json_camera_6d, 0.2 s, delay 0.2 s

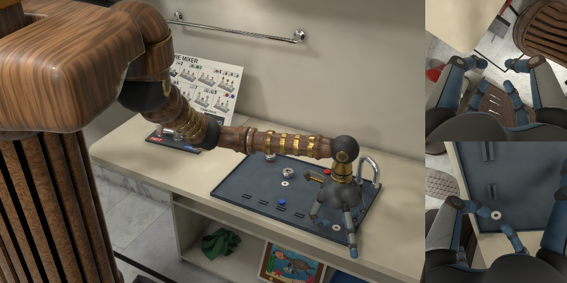R 386 259 1480, 6 84 54, 99 -12 7, 37, tips 0 -29 163, 146 0 158, 0 28 163, -146 0 158. L -482 -106 1683, 6 84 54, 77 30 -56, 60, tips 0 40 179, 39 0 179, 0 -40 179, -40 0 179. Base. Camera 1067, -6 -84 -54
{"right": {"position": [0.386, 0.259, 1.480], "rotation": [-0.122, -0.530, 0.839, 0.991, -0.117, 0.070], "gripper": 0.037, "thumb": [0.000, -0.029, 0.163], "index": [0.146, 0.000, 0.158], "middle": [0.000, 0.028, 0.163], "ring": [-0.146, 0.000, 0.158]}, "left": {"position": [-0.482, -0.106, 1.683], "rotation": [0.631, -0.456, 0.627, 0.773, 0.304, -0.557], "gripper": 0.060, "thumb": [0.000, 0.040, 0.179], "index": [0.039, 0.000, 0.179], "middle": [0.000, -0.040, 0.179], "ring": [-0.040, 0.000, 0.179]}, "base": [0.000, 0.000, 0.000]}

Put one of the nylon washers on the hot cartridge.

{"right": {"position": [0.388, 0.271, 1.488], "rotation": [-0.123, -0.531, 0.839, 0.990, -0.120, 0.069], "gripper": 0.036, "thumb": [0.000, -0.028, 0.162], "index": [0.146, 0.000, 0.158], "middle": [-0.001, 0.028, 0.163], "ring": [-0.146, 0.000, 0.157]}, "left": {"position": [-0.482, -0.106, 1.683], "rotation": [0.631, -0.456, 0.627, 0.773, 0.303, -0.557], "gripper": 0.060, "thumb": [0.000, 0.040, 0.179], "index": [0.040, 0.000, 0.179], "middle": [0.000, -0.040, 0.179], "ring": [-0.040, 0.000, 0.179]}, "base": [0.000, 0.000, 0.000]}
